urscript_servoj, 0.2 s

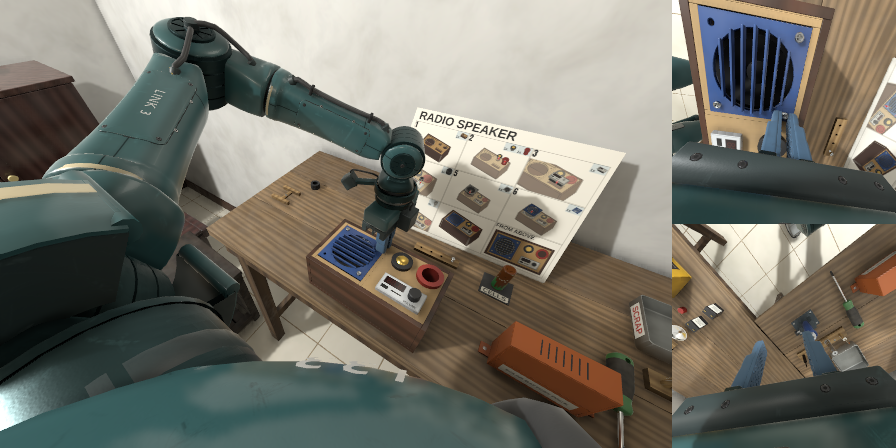R joints 118 90 -97 114 -81 108 -133, 334 -435 1063, 1 0 -100, 36 93 1, 49. L joints 107 42 -120 110 97 -69 -30, 429 180 916, 0 0 -100, 100 -6 0, 8. Torso joints 390. Base. Head 37 45. Camera 94 49 1320, 56 43 -71, 61 -80 0
servoj([2.0592, 1.5714, -1.6996, 1.9886, -1.4192, 1.8902, -2.3275]) # right
rq_move(142) # right
servoj([1.8762, 0.7264, -2.0893, 1.9137, 1.6908, -1.2057, -0.5225]) # left
rq_move(236) # left
set_torso([0.390])
set_base([0.000, 0.000, 0.0000])
set_head([0.6507, 0.7861])

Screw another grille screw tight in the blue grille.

servoj([2.0583, 1.5720, -1.7004, 1.9890, -1.4199, 1.8891, -2.3277]) # right
servoj([1.8839, 0.7200, -2.1021, 1.9014, 1.7005, -1.1969, -0.2378]) # left
rq_move(203) # left
set_base([0.000, 0.000, 0.0002])
